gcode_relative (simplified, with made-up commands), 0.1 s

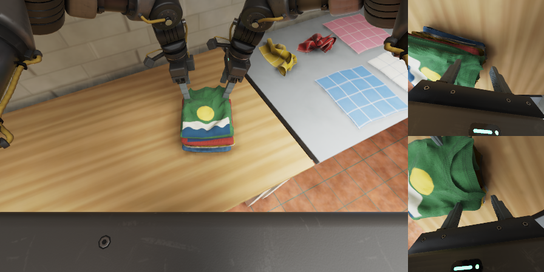R 596 -72 124, -8 24 -97, 100 3 -7, 66. L 592 60 123, -8 -16 -98, 100 3 -8, 66. Base. Head 0 60. Camera 117 0 621, 50 0 -87, 0 -100 0

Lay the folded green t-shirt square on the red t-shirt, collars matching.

T1 G91 G1 X0.7 Y-1.1 Z8.8 A0.0 B0.0 C0.0 S72.0
T2 G91 G1 X-0.2 Y1.5 Z9.1 A0.0 B0.0 C0.0 S71.9
